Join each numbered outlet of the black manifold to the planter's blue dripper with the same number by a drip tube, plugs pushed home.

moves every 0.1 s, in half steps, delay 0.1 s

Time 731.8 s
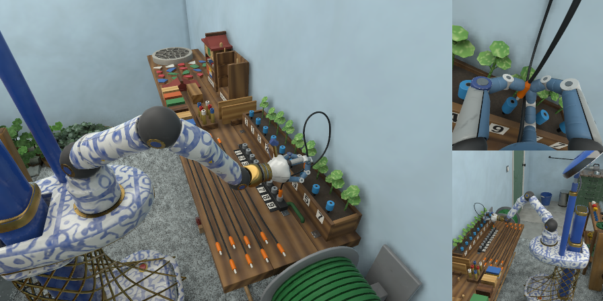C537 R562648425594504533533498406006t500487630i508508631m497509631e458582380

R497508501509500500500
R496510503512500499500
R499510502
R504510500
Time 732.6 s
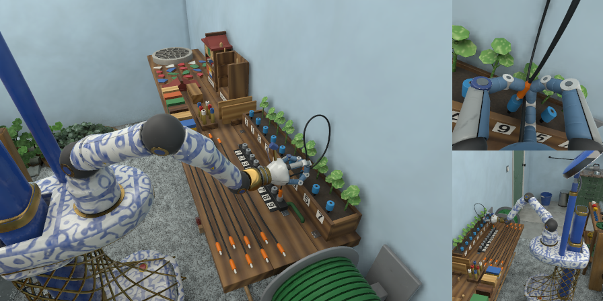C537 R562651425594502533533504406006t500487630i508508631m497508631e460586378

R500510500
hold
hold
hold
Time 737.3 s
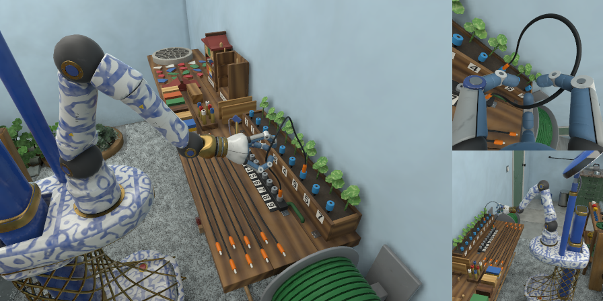C537 R528626411595527515525464410031t500476633i521512632m482512632e419545392

R496508438446504521500t500510494i487492492m512492492
R507512435447500523500t500501500i499499500m500499500
R514514434449496524500t500506497i491495495m508495495
R519518432451494528500t500497503i504502504m493503504
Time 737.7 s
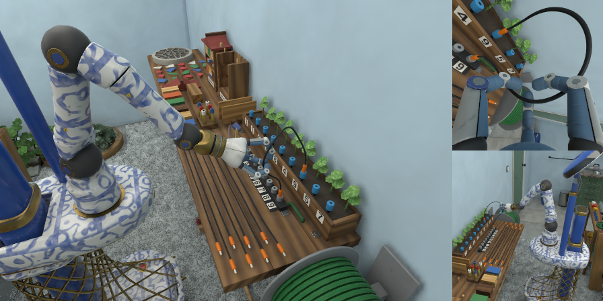C537 R526628398590543500530436429014t500483629i513508628m489507628e413543397

R522522431453492533500i503502503
R523522433457488535500m494503504
R522524435460484536500t500499501
R522532435464478538500
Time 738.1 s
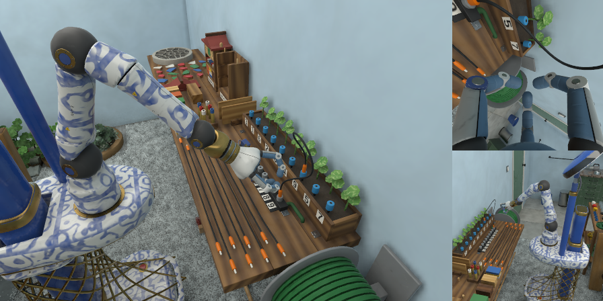C537 R530633384579560488550425456022t500480632i516509632m483509632e418544398

R520542439468474540500
R517552446474472541500
R514556458479470543500
R510562469486468544500
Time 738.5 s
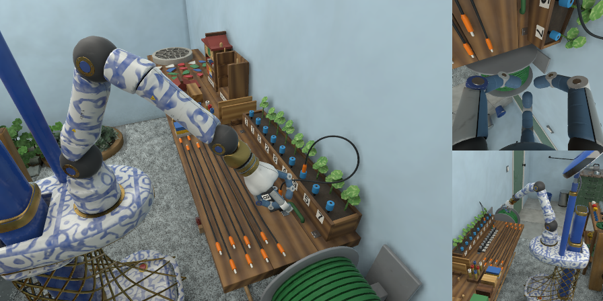C537 R534642371562577486575436485023t500480633i517510633m483510633e429549396

R508564479490466544500e564550473
R505564489494466546500
R504562497497468547500
R503560499500470547500
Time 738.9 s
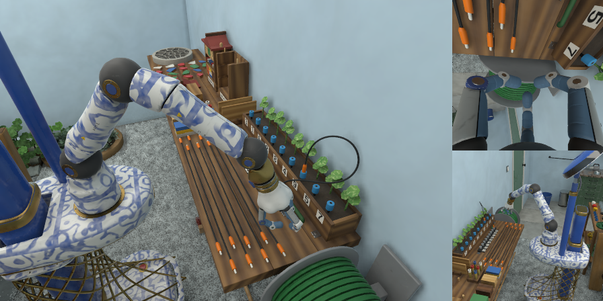C537 R535655366537592491593464510023t500480633i517510633m483510633e442560390

R502558501499472544500
R499558502498478537500
R499556502499486526500
R498544499500494513500
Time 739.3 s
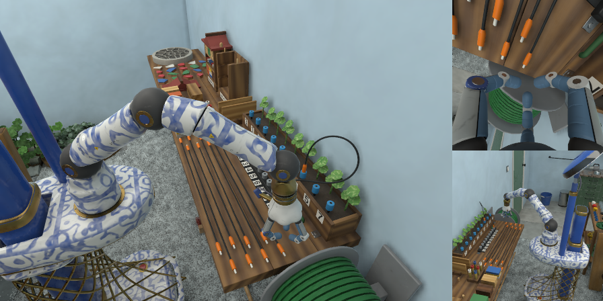C537 R535668366508600495595494530023t500480633i517510633m483510633e456576386

R498532499
R500518500
hold
hold
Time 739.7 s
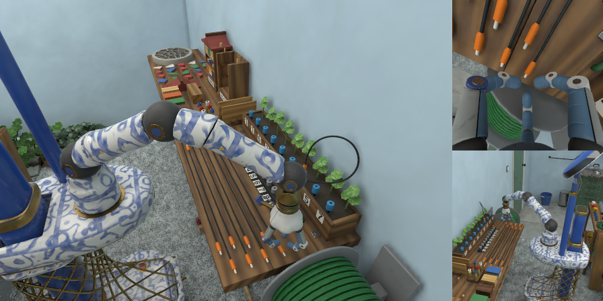C537 R534675366502600495595500532023t500480633i517510633m483510633e460582386

hold
R497514510501496498500
R498530519502494496500
R498542519502494496500
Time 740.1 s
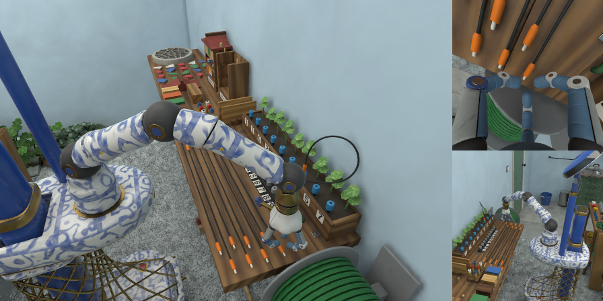C537 R534678368503600496594499534023t500480633i517510633m483510633e460582386

R498544513502494496500
R498540508
R500526504
R499514502
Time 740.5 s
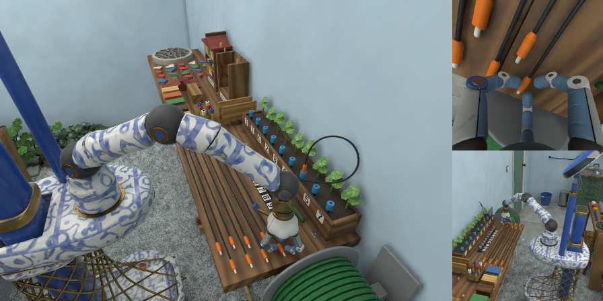C537 R534686370505600497593497537023t500480633i517510633m483510633e461584386

hold
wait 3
R500500500
R500502500
hold
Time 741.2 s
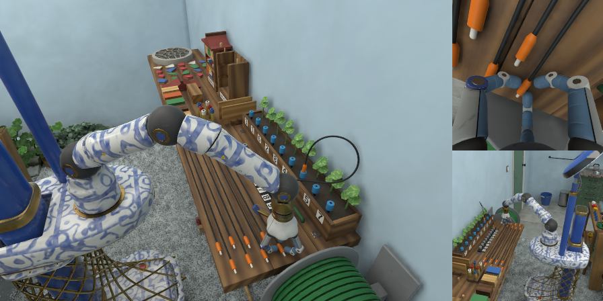C537 R534687370505600497593497537023t500480633i517510633m483510633e462585386

R500502500t500506500i496497500m504498500
hold
Ri496497500m505498500
R500500500t500499500i495498500m500500499
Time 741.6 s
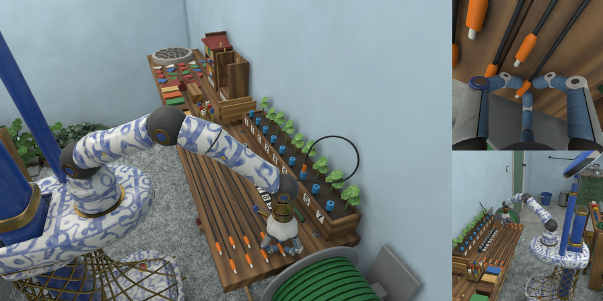C537 R534688370505600497593497537018t500484633i515508633m485509633e462585386

R500502500t500501499i498499499m502498499
Rt500504498i495497497m505497497
Rt500506497i494496495m507495496
Rt500504498i496497497m505497497
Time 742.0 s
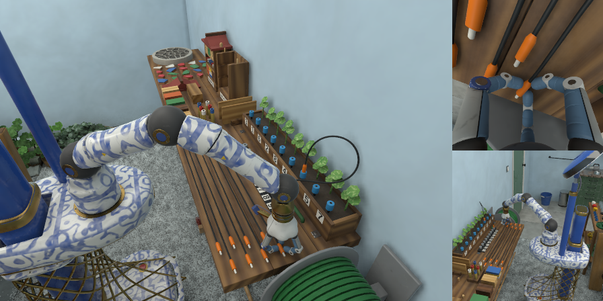C537 R534688370505600497593497537015t500484633i512508633m487508632e462585386

R501502498t500504498i496497497m504497498
hold
Rt500505498m503496498
R500502500t500505497i495496497m503496497
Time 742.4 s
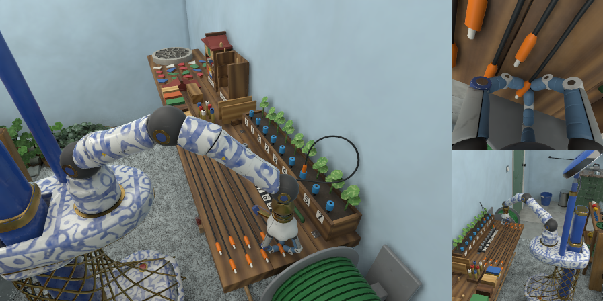C537 R534688370505600497593497537012t500485632i511508632m490508631e462585386

Rt500506497i495496496m504495497
Ri494495496
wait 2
R500488500t500512493i488491490m512491490
R500472500498504499500t500520486i479486479m521486479
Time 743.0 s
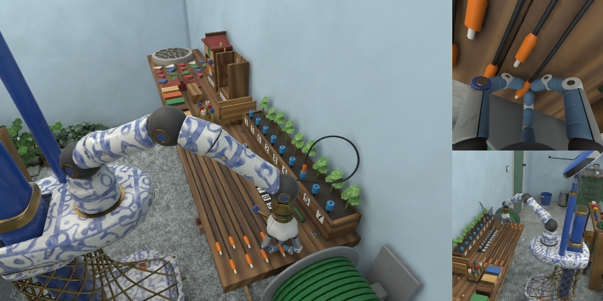C537 R534688370505600497593497537010t500485632i510507631m490508631e462585386

R502458501495520497500t500525480i474483470m525483470
R502450501490538497500t500523482i476483473m521483474
R501450503493550497500t500519486i479485479m517484480
R499450506496556494500t500518488i480485480m516484481
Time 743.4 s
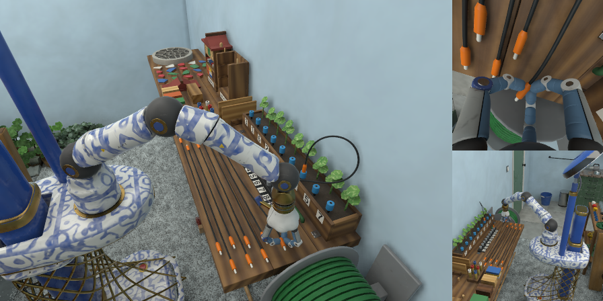C537 R534679370505599491598496519006t500487631i508508630m496509630e460581390

R498454508501556489500t500520485i478483476m518483477
R499456511505554485500t500523482i475482472m521481473
R499462511510552480500t500524481i474482470m522481471
R498466514512550475500
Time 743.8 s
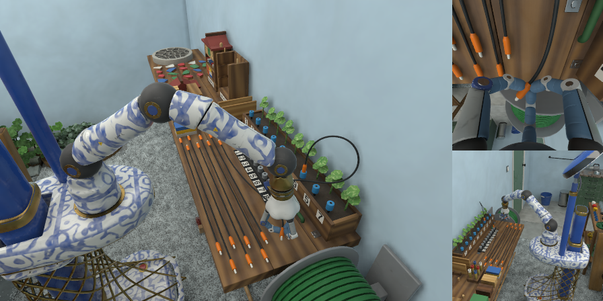C537 R534670372510599490597488478006t500487631i508508631m496509630e457574395

R497468516514548471500t500523482i475482471m521481472
R496470518516548468500t500520486i478484477m518483478
R495476520516546466500t500518488i480485480m515484481
R494480522516544466500
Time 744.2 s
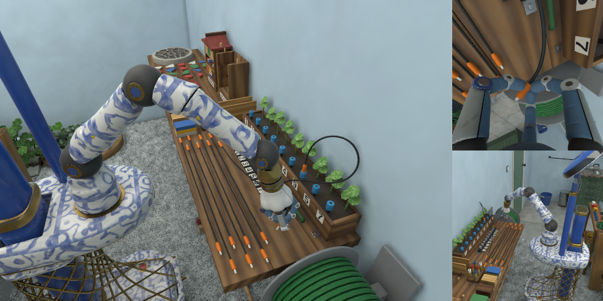C537 R534663376529595493578472444006t500488631i508508631m496509631e449565398

R495482524517544464500m516484481
R494484526515542463500
R494486526515542463500
R493488528518542462500
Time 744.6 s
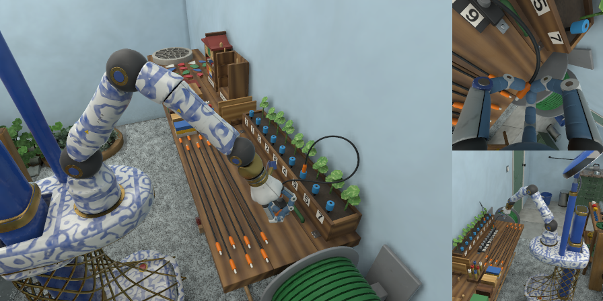C537 R534660381551586491548463420006t500487632i508508631m496509631e441557401

R493490537518540462500
R489492550518536462500
R484496583518530467500t500520486i479484478m517483479
R479502609517524468500t500519486
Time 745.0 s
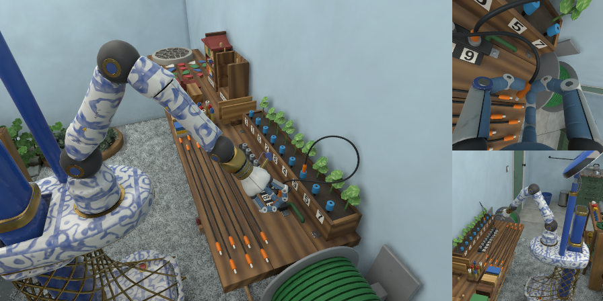C537 R532657390569571484513467406006t500487632i508508631m496509631e435553405

R484512617517518470500t500521485i478483476m518483477
R494520601517514470500t500523482i476482472m520481473
R505526573520510463500
R512524550525504452500t500519486i479484478m517483479
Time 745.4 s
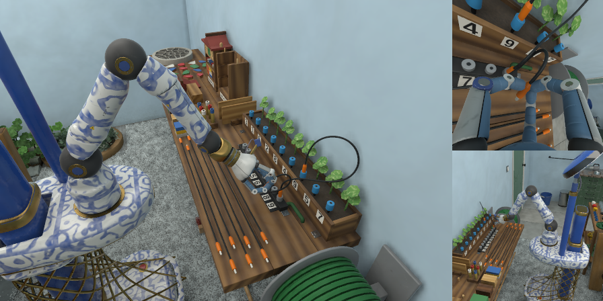C537 R530660412581557483494478403006t500488632i508508631m496509631e437554413

R517522535523492447500
R520522527519482447500t500521483i477483474m519482475
R522526524513476446500t500523481i475482470m521481471
R524526520507474448500t500524480i474481468m522480469
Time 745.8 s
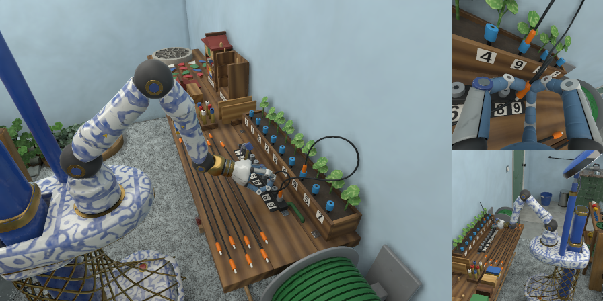C537 R534663420597526495496496400006t500488631i508508631m496509631e451567413

R521524517502480463500
R516518512500490482500
R510510507499496493500t500523482i475482471m521481472
Rt500520485i478484476m518483477
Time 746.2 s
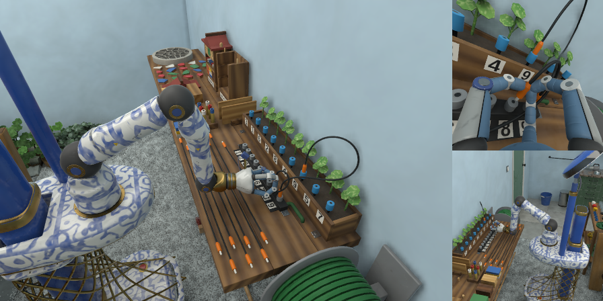C537 R538667423600504506506498400006t500488631i508508631m496509631e463584412

Rt500518487i480485480m516484481
hold
hold
hold
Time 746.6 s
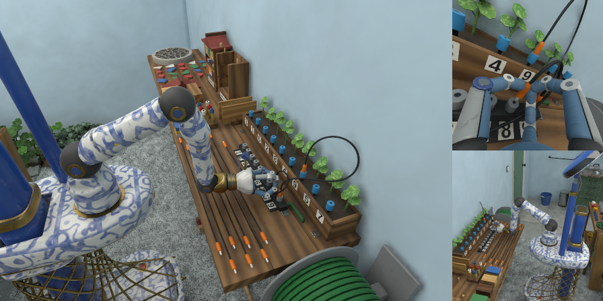C537 R538667424600504506507498400006t500487632i508508631m496509631e463585412

hold
hold
hold
R500500500
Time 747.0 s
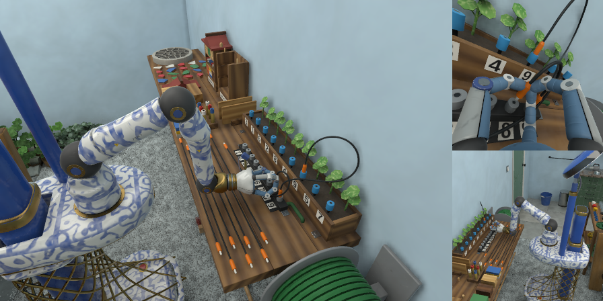C537 R538667424600504506507498400006t500487632i508508631m496509631e463585412

R500506500
R498510499
R500510500
R503508499
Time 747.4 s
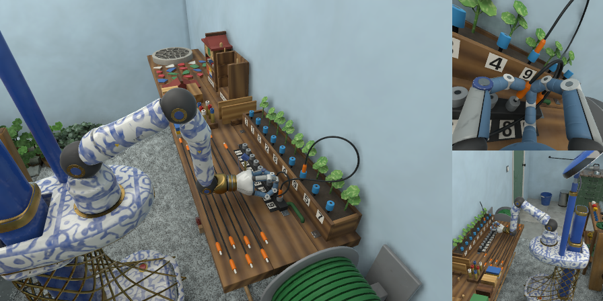C537 R538669423600504506507498400006t500487632i508508631m496509631e464586412

R504508500
R503510499
R500510500t500519486i479484478m516484479
R500510500t500521484i477483475m519482476
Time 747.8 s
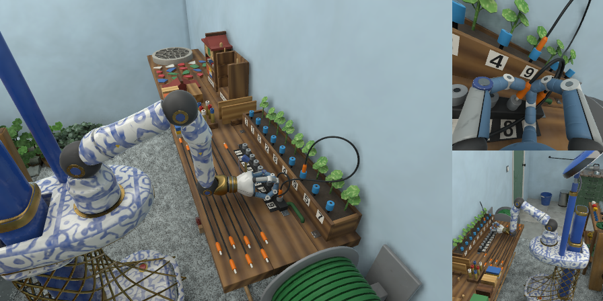C537 R538670424600504506507498400006t500487632i508508631m496509631e465588412

R500510500t500523482i475482471m521481472
Rt500524480i474481468m522480469
hold
R501506498500500500500
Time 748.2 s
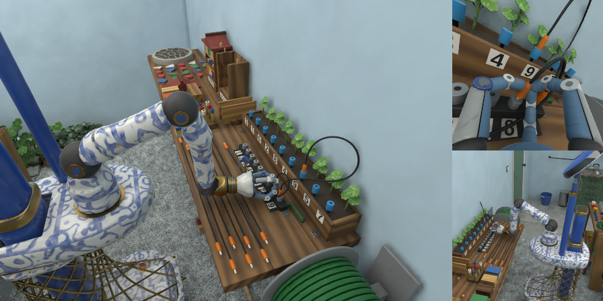C537 R538671424600504506507498400006t500488631i508508631m497509631e465589412

hold
R501508498
R501512498
R500516500
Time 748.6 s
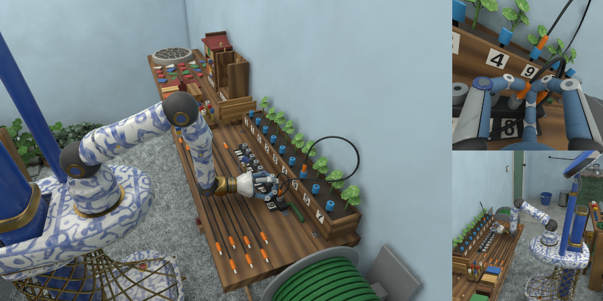C537 R538671424600503506507498400006t500488631i508508631m497509631e465589412

R498520499
R499522497
R501526498
R501528498
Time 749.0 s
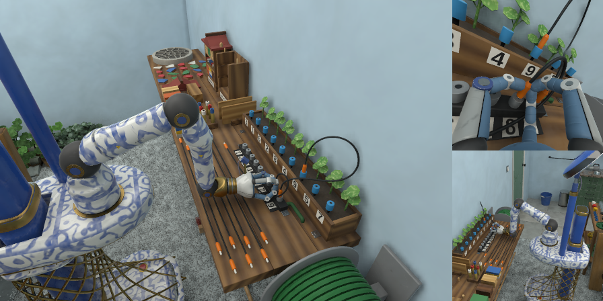C537 R538672424600502507507499400006t500487632i509508632m497509631e466590412

R501526498
R502528496
hold
hold
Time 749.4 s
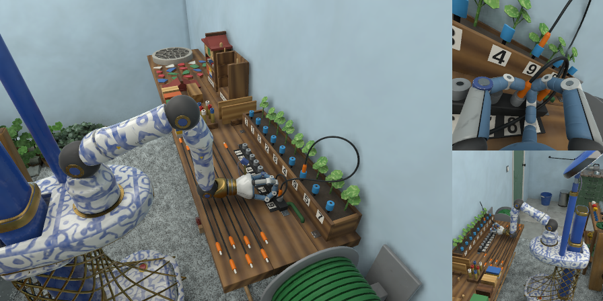C537 R538673424600502507507499400006t500487632i510508632m498509631e466592413

hold
R502512496e500504509
R502500496
R504498497
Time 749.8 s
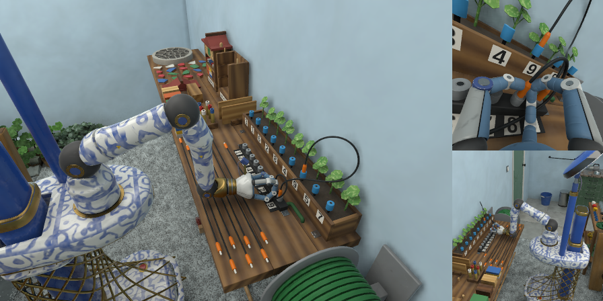C537 R538673424600503507507499400006t500487632i509508632m498509631e466591413

hold
hold
R502498496
R502496496
hold
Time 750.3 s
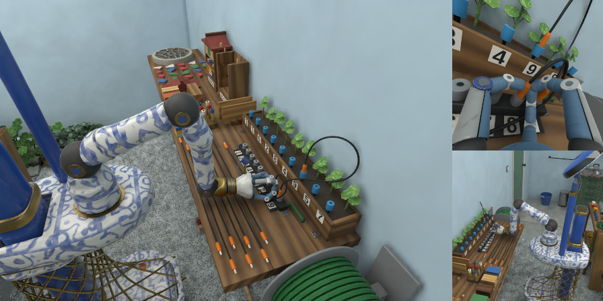C537 R538672424600504507507498400006t500487632i508508631m497509631e466590413

hold
R504498497t500523482i475483472m520484473
Rt500512491i486489486m509491487
Rt500498499i502498498m494500498
R502500496t500493501i509502501m488504501
Rt500492501i511503501m486504502
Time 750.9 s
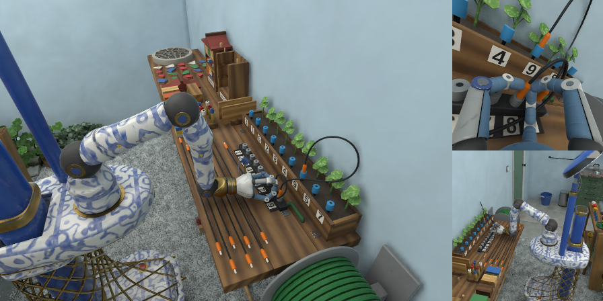C537 R538672424600504507507498400009t500485631i509508631m495509630e466590413

Rt500494501i511503502m486503503
Ri505501501m488501502
R498502499t500501500i500500501m489500503
R489502499t500501500m489499503
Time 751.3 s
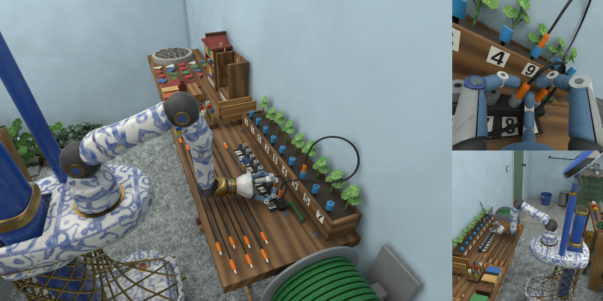C537 R538672423600503506506498400025t500478633i519510632m485512631e466590413

R476500500m490498503
R453494500m491498503
R437488503501502503500m496498502
R430482513497508521500m505500500
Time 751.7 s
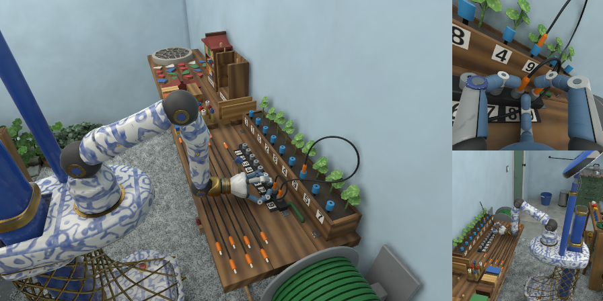C537 R531671423600504506506498400029t500480633i518510633m475510634e465588413

R431480524494514541500m507500499
R433474539493516552500m507500498
R436472549497516556500m504500499
R443470564505516558500
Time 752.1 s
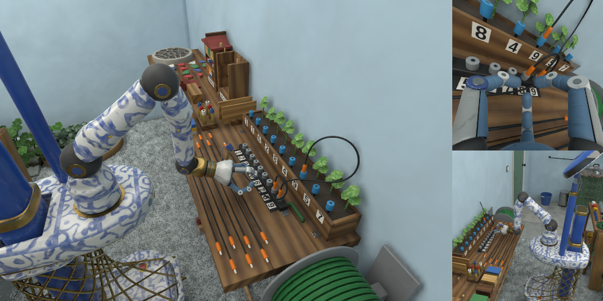C537 R517667429595532497498494400025t500480633i517510633m481510633e454571416

R448466575513518557500
R453466584523520553500
R459468591530524548500
R465472592536530540500
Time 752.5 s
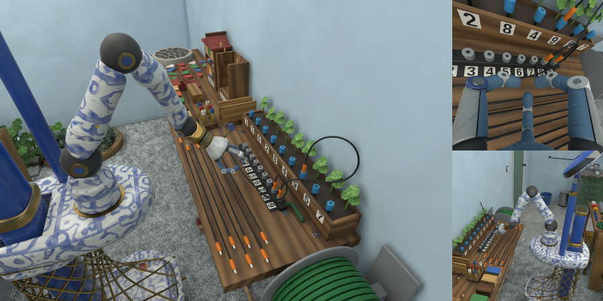C537 R506662443575566490485502401024t500480633i517510633m483510633e432552419

R468478594537536533500
R473484589535540528500
R475488585534542525500
R478492583532546526500
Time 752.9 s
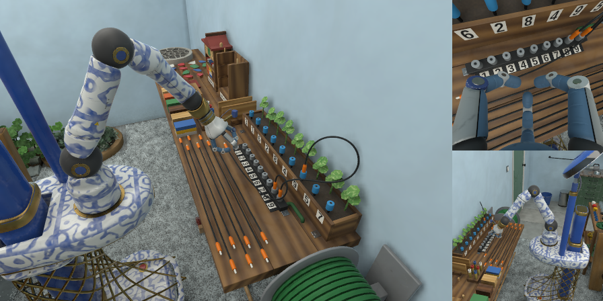C537 R499658461556583491457520412024t500480633i517510633m483510633e427550421

R480494584529546527500
R483498587526546530500
R484500588523546531500
R484508588521542535500
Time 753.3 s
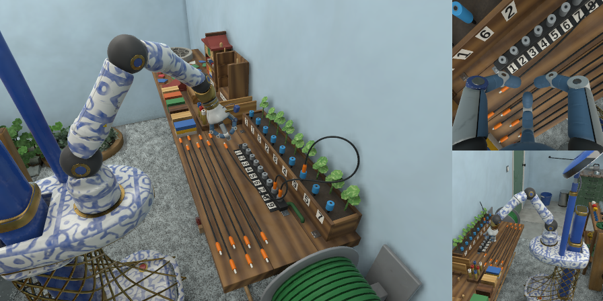C537 R494658480535593493426523437024t500480633i517510633m483510633e434555425

R485518586521540539500
R490536577520536541500e569576522
R491552565519530538500e577586506
R496560540515518525500e563574497
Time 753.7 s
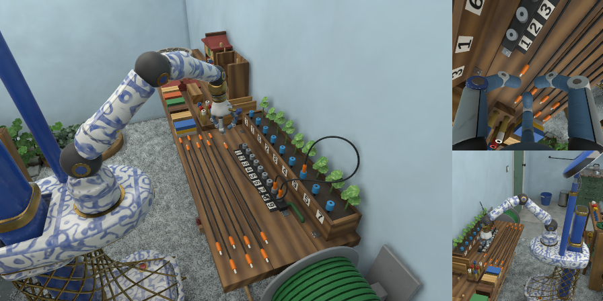C537 R490663497507600500407507463024t500480633i517510633m483510633e446568432

R498560517508508511500
R499550506
R499536502
R501520498500500500500
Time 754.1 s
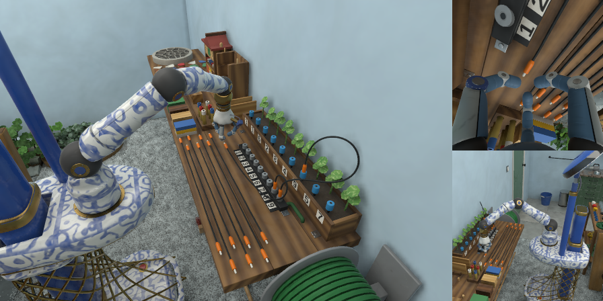C537 R490674502499600505405500469024t500480633i517510633m483510633e455580432

hold
hold
hold
R501514494499498502500
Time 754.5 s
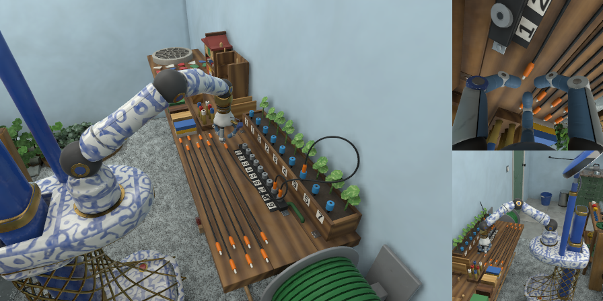C537 R490676501499600505405500469024t500480633i517510633m483510633e456581433

R504530487498496504500
R504540487498496504500
R503542490498496504500
R501534494
